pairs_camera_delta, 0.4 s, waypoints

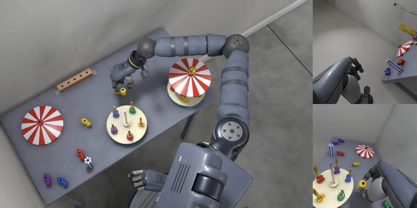R -134 -56 1346, 0 61 79, -99 11 -8, 9, tips 15 29 124, 15 60 126, 6 45 62, -10 42 56, -22 42 51. L -88 290 1262, -81 34 48, 59 50 64, 25, tips 16 -19 107, 17 -75 107, 6 -43 74, -10 -40 66, -21 -39 59. Base. Camera 2216, 4 -35 -94

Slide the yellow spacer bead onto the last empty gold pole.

R: position x=+65 y=+68 z=-63 rotation rx=-1.1 ry=+6.3 rz=+16.2 grip=-9 thumb thumb_x=+2 thumb_y=+14 thumb_z=-4 index index_x=+2 index_y=-13 index_z=-4 middle middle_x=+0 middle_y=+0 middle_z=+0 ring ring_x=+0 ring_y=+0 ring_z=+0 little little_x=+1 little_y=-1 little_z=+0 | L: position x=+0 y=+0 z=+0 grip=-1 thumb thumb_x=+0 thumb_y=-1 thumb_z=+0 index index_x=+0 index_y=+0 index_z=+0 middle middle_x=+0 middle_y=+0 middle_z=-1 ring ring_x=+0 ring_y=+0 ring_z=+0 little little_x=+0 little_y=+0 little_z=+0 | base forward=+0 left=+0 turn_left=+0.0
